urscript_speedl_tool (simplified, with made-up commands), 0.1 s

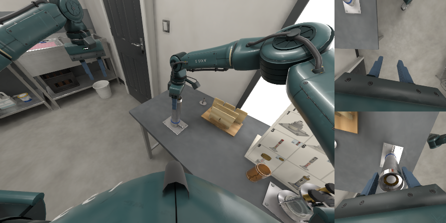R 49 377 446, 0 100 1, -35 1 -94, 64. L -293 223 445, 0 100 0, -84 0 -54, 40. Base. Head 3 45. Camera 551, 0 70 71, 100 0 0

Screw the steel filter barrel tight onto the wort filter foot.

right: speedl(in_tool([0.001, 0.001, -0.052, 0.00, 0.00, 0.00]), a=5)
right: rq_move(103)
left: speedl(in_tool([0.000, 0.000, 0.000, 0.00, 0.00, 0.00]), a=5)
left: rq_move(161)
set_base([0.000, 0.000, 0.00])
set_head([0.00, 0.00])
